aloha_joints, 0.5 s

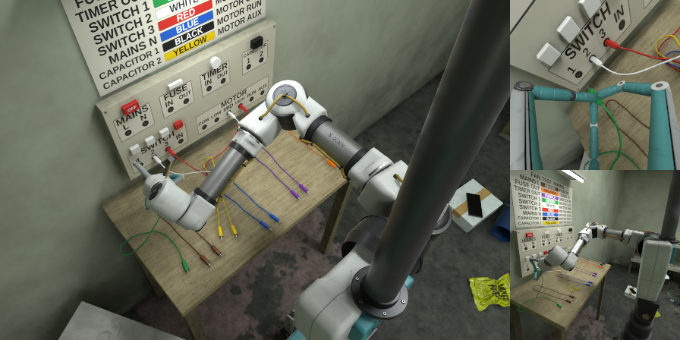R joints 100 8 -114 107 42 -90 -80, 681 74 103, 74 -18 -65, -67 -21 -71, 6, tips 0 -5 164, 11 5 168, -11 4 168. Torso joints 286. Base. Camera -17 295 1036, 44 -41 -80, -66 -75 1
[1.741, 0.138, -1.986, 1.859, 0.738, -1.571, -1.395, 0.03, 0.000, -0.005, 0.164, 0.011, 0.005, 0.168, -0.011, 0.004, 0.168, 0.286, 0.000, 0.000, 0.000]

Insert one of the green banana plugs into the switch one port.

[1.720, 0.128, -2.020, 1.756, 0.686, -1.504, -1.426, 0.00, 0.000, -0.006, 0.165, 0.002, 0.003, 0.163, -0.001, 0.002, 0.162, 0.287, 0.000, 0.000, 0.000]
